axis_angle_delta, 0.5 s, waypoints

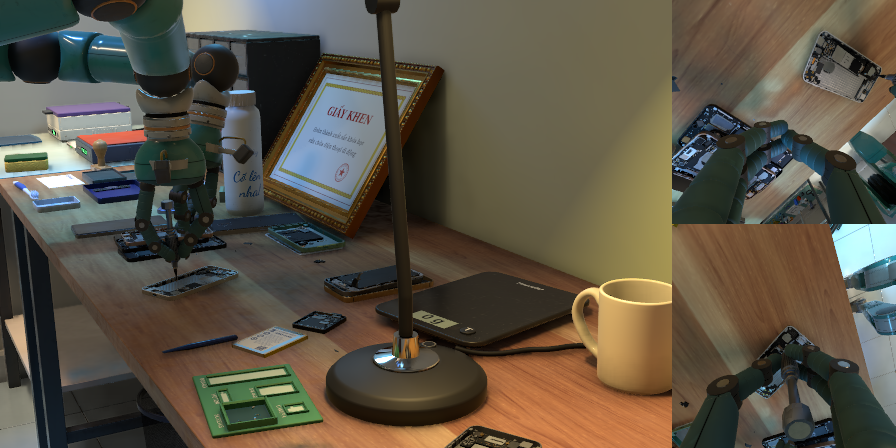R 501 -102 64, 1 0 -100, -93 36 -1, 3, tips 0 -9 145, 12 9 146, -12 13 145. L 563 48 57, -28 -12 -95, -70 -65 29, 0, tips 0 6 145, 12 -4 146, -12 -3 146. Base. Camera 172 -1256 391, 43 87 -25, 90 -45 -2

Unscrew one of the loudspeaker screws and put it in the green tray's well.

right position: -0.4 0.2 0.0; rotation: 0.01 0.00 -1.00 58.1; gripper: 0.0; thumb: 0.0 2.1 -1.1; index: 0.0 -0.9 -0.4; middle: 0.0 -2.3 -1.1
left position: -0.1 0.0 -0.1; rotation: -0.94 -0.02 0.35 0.4; thumb: 0.0 -0.2 -0.1; index: 0.0 0.2 -0.1; middle: 0.0 0.2 0.0
base: 0.1 0.0 0.0
